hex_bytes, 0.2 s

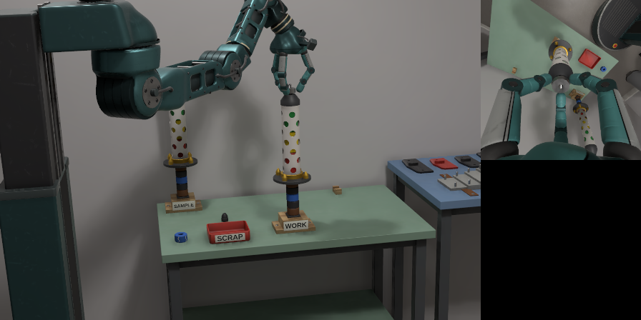R 116 326 1909, 0 100 0, -99 0 -12, 34, tips 0 -26 152, 22 12 152, -21 12 152. Base. Camera 721, -1 26 96, 100 4 0

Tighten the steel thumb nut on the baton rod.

80A7FB8018058073D7CF280082780D7D17DE80D8227E380C800800800
